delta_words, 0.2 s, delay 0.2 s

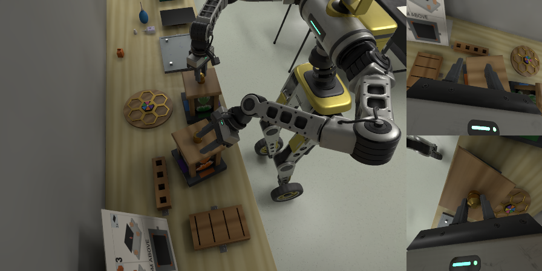R -15 772 782, 0 100 0, -61 0 -79, 28. L -7 715 433, -69 71 -13, -19 0 98, 50. Base. Camera 972, -1 84 54, 100 1 0

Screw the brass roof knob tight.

R down 1 cw 49 close 3
